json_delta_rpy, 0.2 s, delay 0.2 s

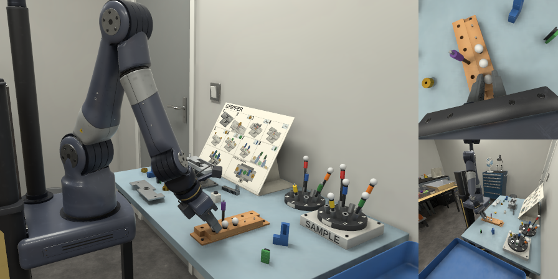R 313 -257 40, 56 -3 -83, -6 -100 0, 17. Base. Camera -155 -959 480, 52 82 -24, 85 -53 2

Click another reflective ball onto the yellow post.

{"arm": {"position": {"x": 1.5, "y": 0.0, "z": 15.6}, "rotation": {"roll": -0.3, "pitch": -0.4, "yaw": 0.5}, "grip": 0.00}}
